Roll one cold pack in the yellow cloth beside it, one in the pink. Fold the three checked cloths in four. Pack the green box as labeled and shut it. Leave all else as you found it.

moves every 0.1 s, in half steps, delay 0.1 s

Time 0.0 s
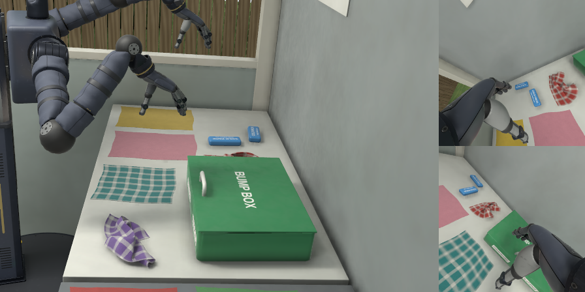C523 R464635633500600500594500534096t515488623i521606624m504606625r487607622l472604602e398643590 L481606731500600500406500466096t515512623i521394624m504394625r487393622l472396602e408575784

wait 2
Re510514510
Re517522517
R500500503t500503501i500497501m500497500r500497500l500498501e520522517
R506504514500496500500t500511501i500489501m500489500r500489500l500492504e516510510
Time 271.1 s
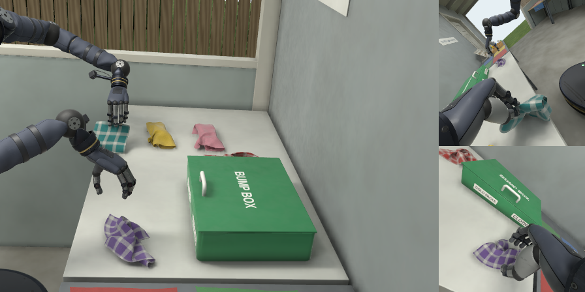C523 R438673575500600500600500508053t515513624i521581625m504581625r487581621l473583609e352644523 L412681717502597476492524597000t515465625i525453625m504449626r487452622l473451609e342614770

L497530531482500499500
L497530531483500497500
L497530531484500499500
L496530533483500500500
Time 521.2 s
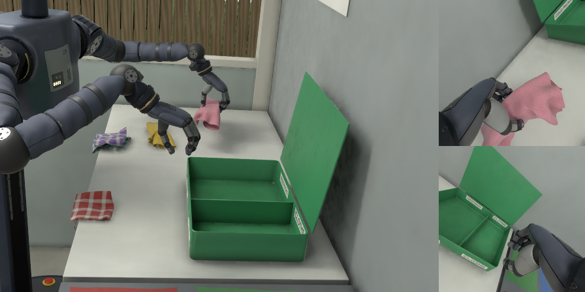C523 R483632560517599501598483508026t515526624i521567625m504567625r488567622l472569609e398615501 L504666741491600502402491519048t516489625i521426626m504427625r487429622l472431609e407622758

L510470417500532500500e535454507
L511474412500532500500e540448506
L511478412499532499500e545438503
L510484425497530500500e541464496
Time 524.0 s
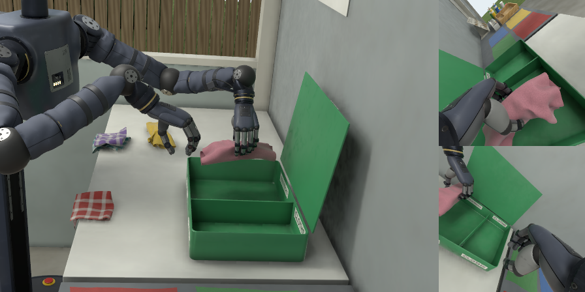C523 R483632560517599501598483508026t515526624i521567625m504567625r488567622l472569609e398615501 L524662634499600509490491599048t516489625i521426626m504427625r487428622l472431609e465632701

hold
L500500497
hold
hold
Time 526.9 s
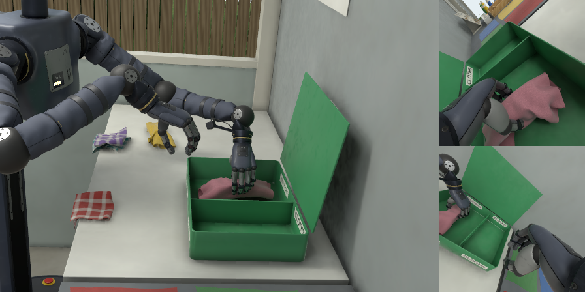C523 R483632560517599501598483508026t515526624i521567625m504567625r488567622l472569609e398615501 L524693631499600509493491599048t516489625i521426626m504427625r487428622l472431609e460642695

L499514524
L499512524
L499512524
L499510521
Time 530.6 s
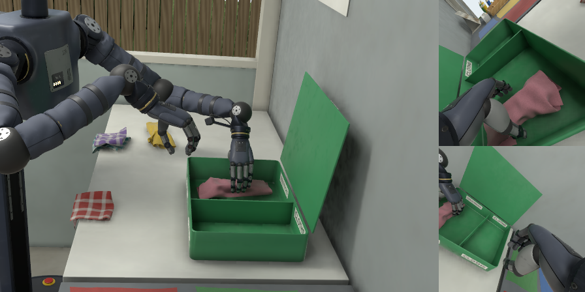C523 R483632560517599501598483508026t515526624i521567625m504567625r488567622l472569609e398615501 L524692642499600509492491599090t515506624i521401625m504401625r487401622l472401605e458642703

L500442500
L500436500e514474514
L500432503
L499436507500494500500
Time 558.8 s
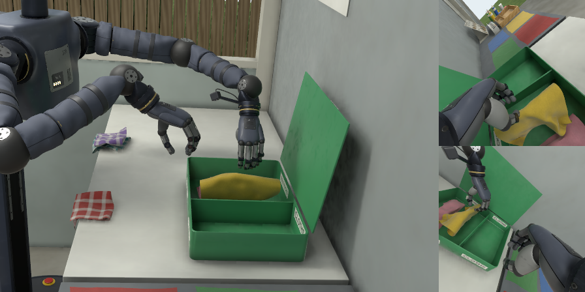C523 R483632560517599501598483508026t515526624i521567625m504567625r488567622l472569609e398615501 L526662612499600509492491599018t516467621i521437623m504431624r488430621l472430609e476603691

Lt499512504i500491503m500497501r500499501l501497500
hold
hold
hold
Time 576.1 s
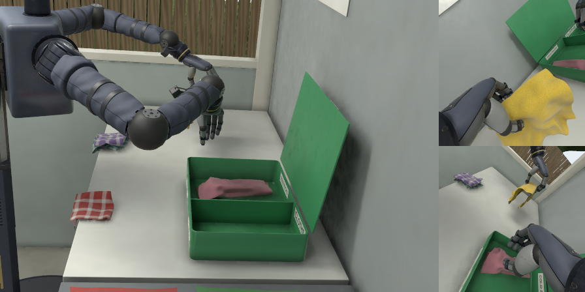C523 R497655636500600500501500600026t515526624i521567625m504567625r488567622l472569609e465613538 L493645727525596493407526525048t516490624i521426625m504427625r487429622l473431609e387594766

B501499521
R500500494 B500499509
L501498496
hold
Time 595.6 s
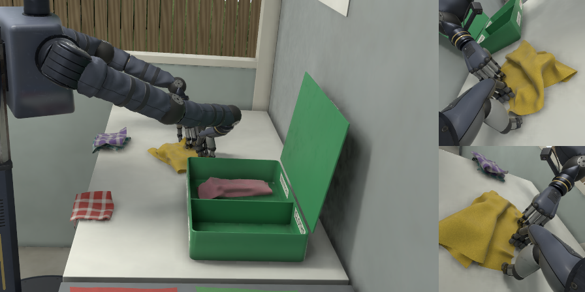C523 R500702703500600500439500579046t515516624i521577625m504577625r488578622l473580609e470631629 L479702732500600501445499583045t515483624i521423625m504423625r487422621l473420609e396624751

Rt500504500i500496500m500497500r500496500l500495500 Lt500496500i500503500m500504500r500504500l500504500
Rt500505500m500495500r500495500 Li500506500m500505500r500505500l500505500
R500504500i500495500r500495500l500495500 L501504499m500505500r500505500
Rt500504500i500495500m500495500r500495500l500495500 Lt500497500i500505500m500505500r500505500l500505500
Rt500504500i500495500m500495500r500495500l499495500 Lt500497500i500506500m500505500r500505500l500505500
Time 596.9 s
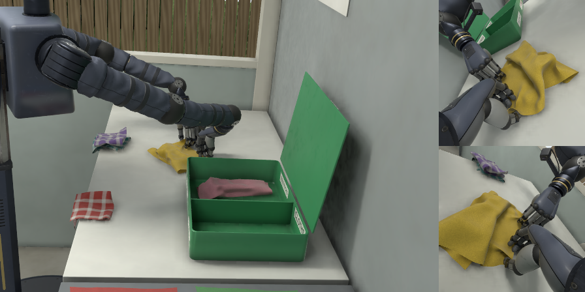C523 R500701703500600500439500579020t515529624i521568625m504561626r488560622l473561609e470631629 L479702732500600501445500584021t516471624i521432625m504439626r487440621l473438609e396624751

Rt500505500m500494500r500495500l500495500 Lt499496500m500506500r500505500l500505500
Rt500505500m500496499r500495500l500495500 Lt499496500m500506499r500505500l500505500
Rt500505500m500499499r500495500l500495500 Lt500496500m500507499r500505500l500505500
Rt500505500r500494500l500495500 Lt500496500m500501499r500505500l500505500
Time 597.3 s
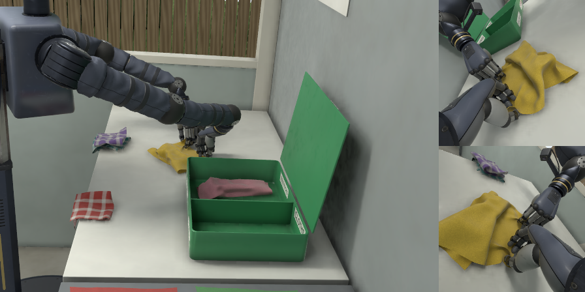C523 R500701704500600500439500579014t515534625i521568626m504559626r488554622l473555609e470631629 L479701732500600501445500584014t515467624i521432626m503444626r487446622l473444609e396624751

Rt500506500r500494500l500495500 Lt500496500r500505500l500505500
Rt500506500r500495500l500495500 Lt500495500r500505500l500505500
Rt500506500 Lt500495500r500504500l500504500
Rt500507500 Lt500494500
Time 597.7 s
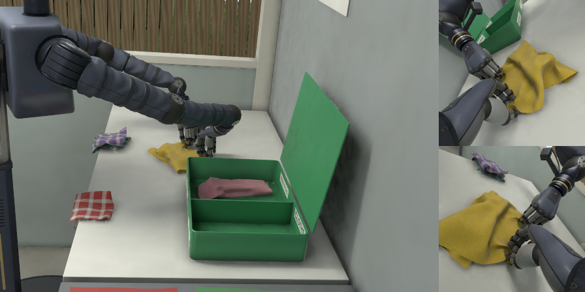C523 R500701703500600500439500579009t515540625i521568626m504560626r487548622l473549609e470631629 L479701732500600501445500584011t515464625i521431626m504444625r487452622l473450610e396624751

Lt500494500i500501500
Rt500506499i500499500r500502500l500501500 Lt500493499
Rt501506497i500494499m500495499r500508500l500509500 Lt500492499
Rt501511496i500492499m500494499
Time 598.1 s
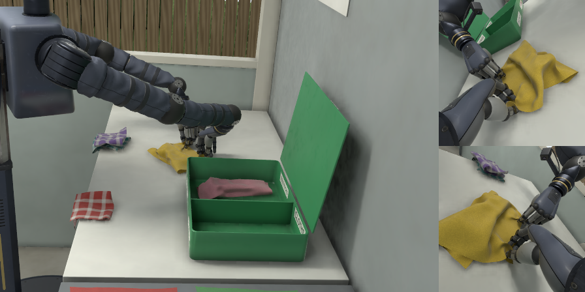C523 R500701703500600500439500579005t515544625i521568626m504560626r488548622l473549609e470631629 L479701732500600501445500583006t514459625i521430626m504444625r487453622l473451609e396624751

Rl500506500 Lt501495500
Lt501497498i500504499m501502499r500491500l500491500
Lt502493496i500507498m501503499
R500506497 Lt501491497i499509499m501505499r500494500l500494500
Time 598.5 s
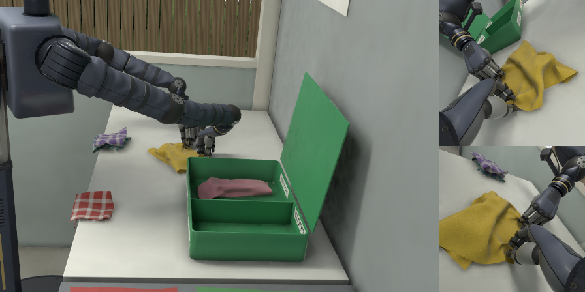C523 R500701704500600500439500579000t516546624i521564626m504558626r487555622l473557609e470631629 L479701732500600501445500583003t515455625i521431626m504443625r487449622l473447609e396624751

Lm500505499
L500502500t500492498
R500506500
L503504500
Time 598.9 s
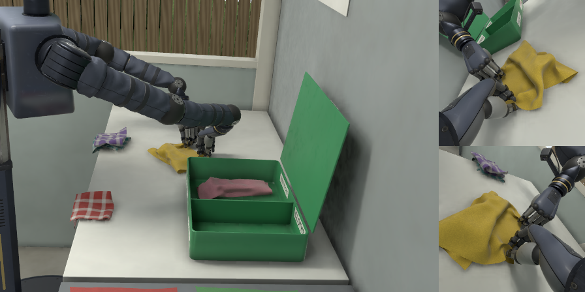C523 R500701704500600500439500579000t516546624i521564626m504558626r487555622l473557609e470631628 L479701732500600501445499584000t516454624i520435626m504443626r487445622l473444609e396624751

R500506500
R500506500 L501504499
R499506501 L501504499
hold
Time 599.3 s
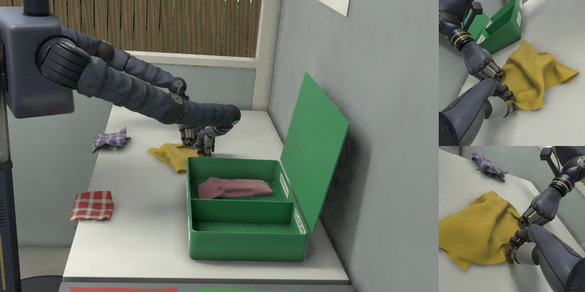C523 R499701704500600500439500579000t516546624i521564625m504558626r487555622l473557609e470631629 L479701732500600501445499583000t516454624i520436626m504443626r487445622l473444609e396624751

R499506501 L501504499
L503504497
R499506501
hold
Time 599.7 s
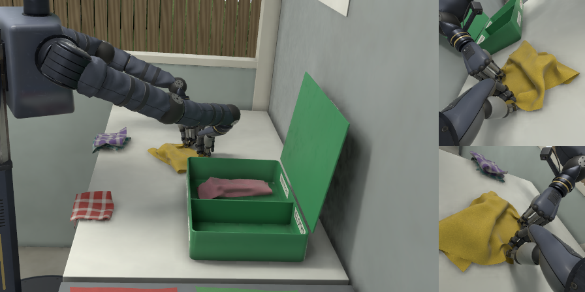C523 R499701704500600500439500579000t516546624i521564625m504558626r487555622l473557609e470631629 L480701731500600501445499583000t516454624i520436626m504444626r487445622l473444609e396624751

R497504500 L501504499
L503504497
R499506501
L503504497
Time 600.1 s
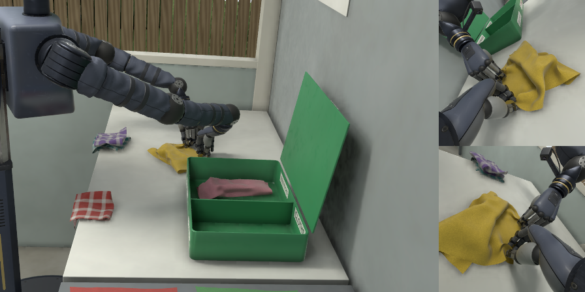C523 R499701705500600500439500579000t516546624i521563625m504558626r487555622l473557609e470631629 L480701731500600501445499583000t516454624i520436625m504444626r487445622l473444609e397624751

hold
R500506500 L503504497
R499506501
hold
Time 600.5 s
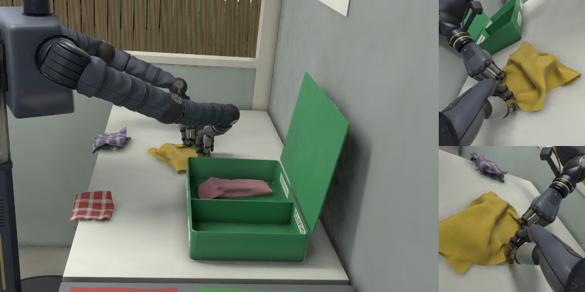C523 R499701705500600500439500579000t516546624i521563625m504558626r487555622l473557609e469631630 L480701731500600501445499583000t516454624i520436625m504444626r487445622l473444609e397624751

R499504501 L503504497e504494499
hold
R499506501
L503502497
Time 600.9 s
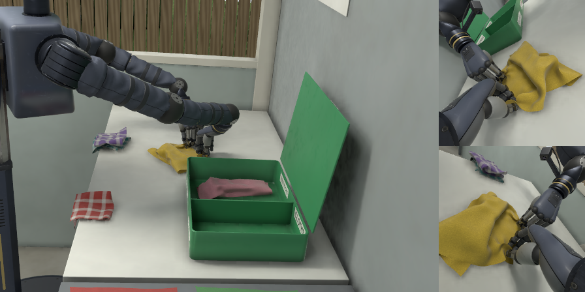C523 R498701705500600500439500579000t516546624i521563625m504558626r487555622l473557609e469631630 L480701730500600501445499583000t516454624i520436625m504444626r487445622l473444609e397623750

hold
hold
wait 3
R499500499t501514495i499494498m500495498 L501500499t501487495i500505498m500506497
R499496499499500499500t501519492i499491497m501493497 L501494499t501481492i500508497m501508497
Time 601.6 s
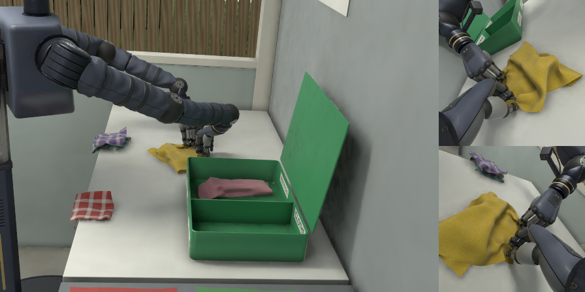C523 R498701706500600500439500579000t516546624i521563625m504558626r487555622l473557609e469631630 L480701730500600501445499583000t516454624i520436625m504444626r487445622l473444609e398623750

R499490499t502520492 L500486500i500509497
R499482499501500499500e514496477 L499480499500500497500
R497476497e516494473 L496476499t501482492m500508496
R497472497503502497500t502520491i500490497m500491496r500499500l500499500 L494474497500500497500
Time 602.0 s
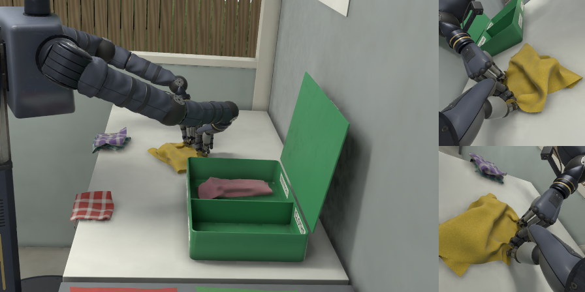C523 R498699705501600500439501579000t516547624i521563625m504559626r487555622l473557609e471631627 L480699730501600501445500583000t517453624i520437625m504444626r487445622l473444609e396622752

R494472497 L496474496503500497500
R494474494501500499500 L493474496503500497500
R490470493504500496500t501520492 L489470492503500494500
R486468489507502493500 L484468490504500493500
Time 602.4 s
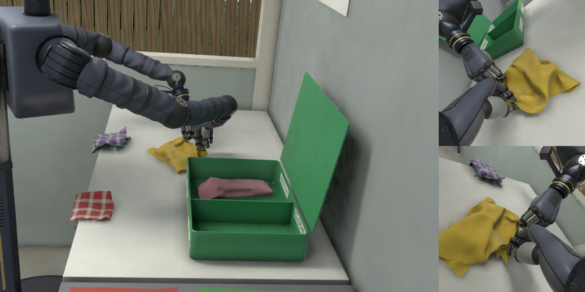C523 R497693705503600502439501580000t516549624i522562625m504558626r487554622l473556609e474631621 L479693729503600502445500584000t517452624i520437625m504444626r487445622l473444609e394618755

R476466482508502492500r500499500 L476464482506502489500
R466464475507502490500 L466464475506502489500e463464531
R458466469508504489500 L459466470507500490500
R452470466508504489500 L456470468507500490500
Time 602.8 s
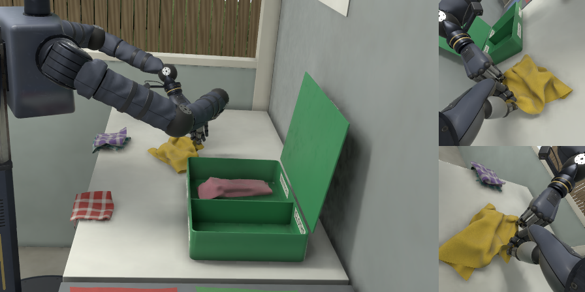C523 R492685701511599507441501581000t516550624i522563625m504558626r487554622l473556609e477632607 L474686725511599507446500584000t517452624i520437625m504444626r487445622l473444609e387613761

R452478466508502489500 L455480469507502487500
R455486469508502489500 L455486469507502487500
R453494468507504490500 L455492469508502489500
R452496466508504489500e497500443 L453496468508502489500
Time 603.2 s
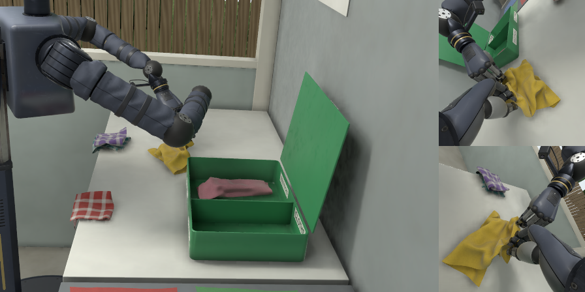C523 R482681694520597513443500582000t516550624i522563625m504558626r488553622l473556609e478633593 L464681718520597513446500584000t517452624i520437625m504445626r487445622l473444609e378606766

R450496465508504489500 L452496466507502487500
R450496465508502489500 L450498465506502489500
R448498465508502489500 L449500463507502487500
R449500463508504489500 L450500465507502487500e463522506
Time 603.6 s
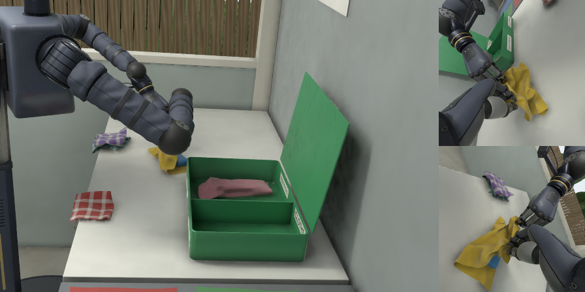C523 R472680686529594519445500584000t516550624i522563625m504558626r488553622l473556609e477634581 L454681711528594518447500585000t517452624i520437625m504445626r487445622l473444609e372605769

R450502465507504487500 L452500466508500489500e467528501
R452504466507502487500 L453504468508500489500e466534500
R452510466507500490500 L455510466507500487500e466540497
R450514465507500490500 L453516468507500487500
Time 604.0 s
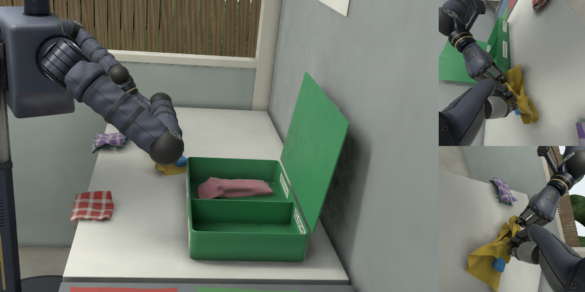C523 R462681679537590523447500585000t516550624i522563625m504558626r488553622l473556609e473637572 L444681704537590523448500585000t517452624i520437625m504445626r487445622l473444609e364611769

R452520463506500489500 L453518468508500489500
R453522465506500489500 L453522468508500489500
R453524468506500489500 L456524468508502489500
R455524469507500487500 L458524469506502489500
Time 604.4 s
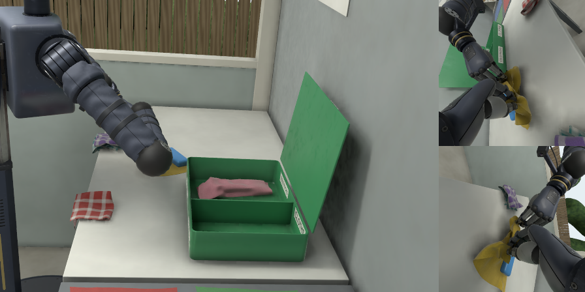C523 R452684672544585528447500585000t516550624i522563625m504558626r488553622l473556609e466642563 L435685697544585528448500585000t517452624i520437625m504445626r487445622l473444609e357621768

R458524469506500489500 L458522472506500489500
R459522470507500490500 L459520473507500490500
R460520472506500492500 L462520473507500490500
R462518473506500492500 L465520473506500492500
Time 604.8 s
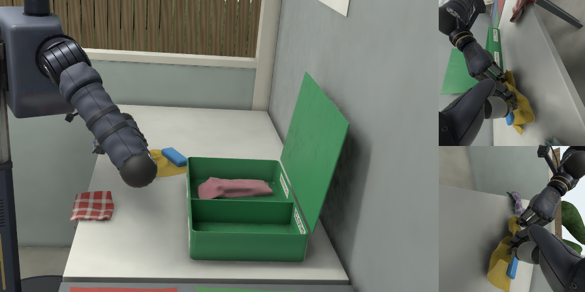C523 R443689665551580532447500585000t516550624i522563625m504558626r488553622l473556609e458647556 L426689691551580531448500585000t517452624i520437625m504445626r487445622l473444609e350630764

R465518473504500493500 L465518473504500493500
R466518475504500493500 L466518475504500493500
R469518477504500493500 L469518477504500493500
R472518480504500493500 L473516482504500493500
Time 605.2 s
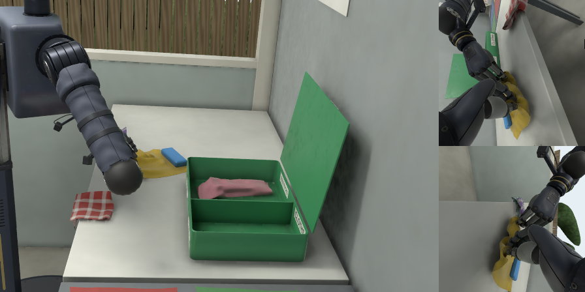C523 R436693660555576534447500585000t516550624i522563625m504558626r488553622l473556609e449649549 L419693686555576534448500585000t517452624i520437625m504445626r487445622l473444609e345637760

R480514486503500494500 L480514486503500494500
R487510490501500496500 L486510492503500497500e496508493
R493504496 L493506496
hold
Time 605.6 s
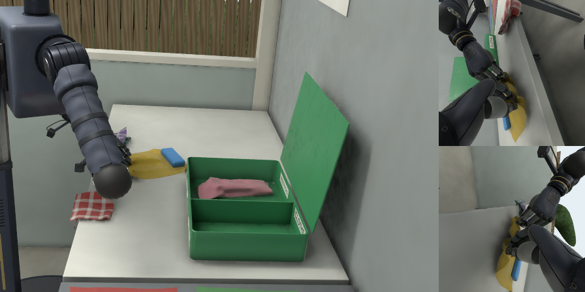C523 R432695657558573536447500585000t516550624i522563625m504558626r488553622l473556609e444650545 L415695683558573536448500585000t517452624i520437625m504445626r487445622l473444609e341640757

hold
hold
R497500497 L496500501
R496502496 L493500501501500499500
R493504493501500499500 L487502501
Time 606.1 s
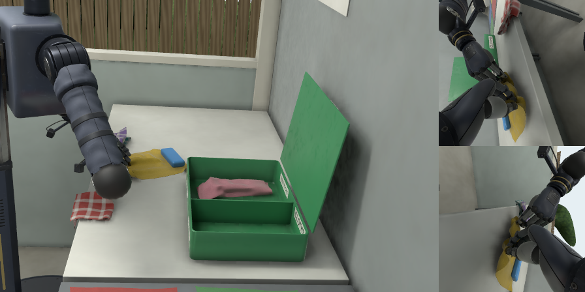C523 R432695657558573536447500585000t516550624i522563625m504558626r488553622l473556609e443650545 L415696684558573536448500585000t517452624i520437625m504445626r487445622l473444609e341640757

R490504490 L483504503500500497500
R489506489501500496500 L480506503
R487506487 L479508501501500499500
R486506489 L480508500503500497500
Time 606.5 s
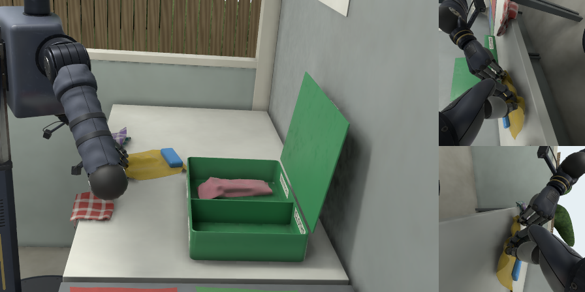C523 R430696655559572537447500585000t516550624i522563625m504558626r488553622l473556609e441650543 L412696684559572536448500585000t517452624i520437625m504445626r487445622l473444609e338640757

R486506489501500499500 L480508500
R486508489 L482508499
R486510489 L480508497
R487510490 L482508496
